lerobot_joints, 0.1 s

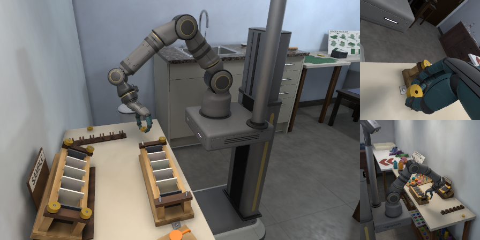R joints 5 29 7 101 26 76 -139, 402 84 101, 0 0 -100, -62 79 0, 19, tips 13 22 105, 20 53 106, 5 54 105. Torso joints 507. Base. Camera 505 902 540, -26 -86 -44, -96 29 1
{"j1.pos": 4.8, "j2.pos": 29.1, "j3.pos": 7.1, "j4.pos": 100.6, "j5.pos": 26.5, "j6.pos": 75.5, "j7.pos": -138.6, "grip.pos": 24, "thumb_x.pos": 13.1, "thumb_y.pos": 21.6, "thumb_z.pos": 104.6, "index_x.pos": 20.2, "index_y.pos": 53.0, "index_z.pos": 105.7, "middle_x.pos": 5.3, "middle_y.pos": 53.6, "middle_z.pos": 105.5, "t1.pos": 506.7, "forward.pos": 0.0, "left.pos": 0.0, "turn_left.pos": 0.0}

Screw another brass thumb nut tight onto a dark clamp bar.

{"j1.pos": -2.9, "j2.pos": 36.1, "j3.pos": 12.1, "j4.pos": 86.0, "j5.pos": 16.5, "j6.pos": 87.2, "j7.pos": -143.3, "grip.pos": 5, "thumb_x.pos": 14.8, "thumb_y.pos": 40.0, "thumb_z.pos": 99.3, "index_x.pos": 18.8, "index_y.pos": 44.3, "index_z.pos": 103.1, "middle_x.pos": 4.9, "middle_y.pos": 43.7, "middle_z.pos": 101.5, "t1.pos": 506.7, "forward.pos": 0.1, "left.pos": 0.2, "turn_left.pos": 0.0}
